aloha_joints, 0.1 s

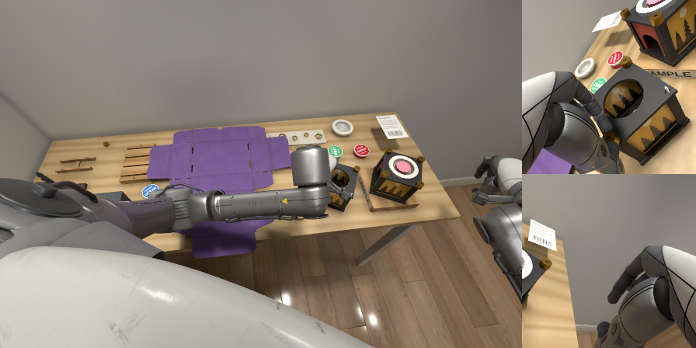R joints 12 43 -22 121 9 -68 42, 625 -336 993, 30 -5 -95, 95 0 31, 14, tips 16 29 122, 18 72 124, 7 47 80, -11 43 71. L joints 25 19 -55 117 1 -92 57, 528 20 906, 0 1 -100, -99 16 0, 5, tips 17 -36 122, 19 -66 124, 7 -47 79, -11 -44 70. Torso joints 823. Base. Head 24 56. Camera 120 27 1510, 51 23 -83, 40 -92 0
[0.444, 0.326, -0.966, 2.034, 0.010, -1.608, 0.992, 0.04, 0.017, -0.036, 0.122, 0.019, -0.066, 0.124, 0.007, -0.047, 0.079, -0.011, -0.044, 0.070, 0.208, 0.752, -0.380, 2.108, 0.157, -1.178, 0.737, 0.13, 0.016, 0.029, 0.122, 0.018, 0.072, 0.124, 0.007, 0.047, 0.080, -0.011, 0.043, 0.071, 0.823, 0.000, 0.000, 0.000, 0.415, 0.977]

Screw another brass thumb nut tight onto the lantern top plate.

[0.470, 0.410, -0.977, 2.070, 0.142, -1.485, 0.861, 0.00, 0.018, -0.046, 0.118, 0.020, -0.054, 0.118, 0.007, -0.047, 0.076, -0.011, -0.044, 0.068, 0.208, 0.752, -0.381, 2.108, 0.156, -1.178, 0.737, 0.13, 0.016, 0.030, 0.123, 0.018, 0.072, 0.124, 0.007, 0.047, 0.080, -0.011, 0.043, 0.071, 0.824, 0.000, 0.000, 0.000, 0.413, 0.977]
